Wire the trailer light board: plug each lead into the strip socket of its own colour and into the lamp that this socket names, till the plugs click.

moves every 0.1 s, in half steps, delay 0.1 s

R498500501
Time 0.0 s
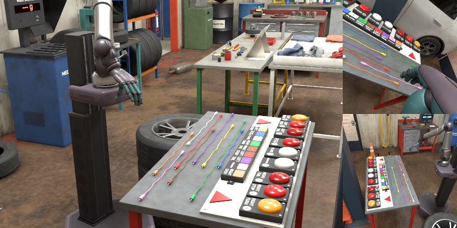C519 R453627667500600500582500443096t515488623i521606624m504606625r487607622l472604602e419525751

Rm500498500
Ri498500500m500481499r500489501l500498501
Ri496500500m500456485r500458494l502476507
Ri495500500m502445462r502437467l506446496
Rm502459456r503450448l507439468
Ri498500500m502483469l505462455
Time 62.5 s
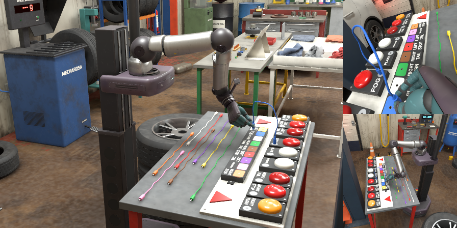C519 R587670703579558482466518408000t510536624i516557626m507545564r490543556l478542551e549570684

R523508497
R530510498503500501500
R532510497
R530508498
R523510497
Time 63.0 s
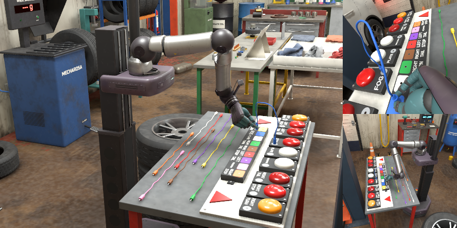C519 R593672702579559482466519408000t510536624i516557626m507545564r490543556l478542551e549572684

R517510498
R510508497
R504506498
R500504500
hold
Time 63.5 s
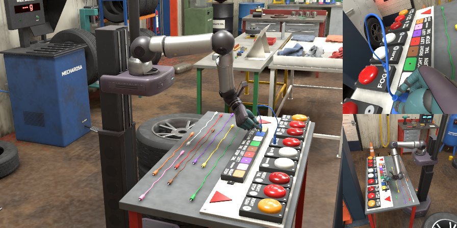C519 R596674702579559482466519408000t510536624i516557626m507545564r490543556l478542551e550573685

R497500499t502513496m500500499r499500499
hold
hold
hold
hold
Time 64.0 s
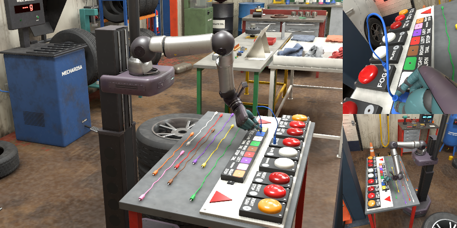C519 R596674702579559483466519408000t509536624i516557626m507545563r489543556l478542551e550573685

R497504499
R497512499
R497516499496500502500
R496516502491500505500
Rt503516495i503484494
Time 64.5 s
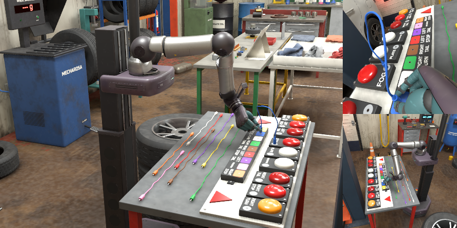C519 R596676702579559482466517408000t511536624i516557626m507545563r489543556l478542551e550575686

Rt502519494i503482493
Rt502521492i504480491
Rt502524491i504478490
Rt503526489i505476489
Rt503528488i505475488
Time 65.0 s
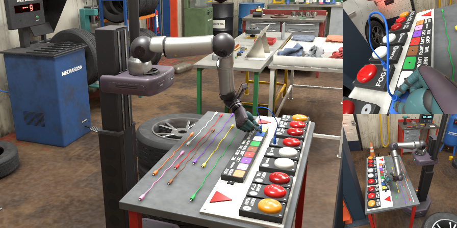C519 R596676702578559480465514407000t510536624i516555626m507545563r489543556l478542551e551576687

R497504499500500504500t501514495i502487495e498504492
R499502498498500514500t500499500i499500500
R499498498497500521500t501498500i500502500
R502496499497500524500t500496500i499505500
R502492499498500526500t502492500i499510500m500500502r500499502l500499501
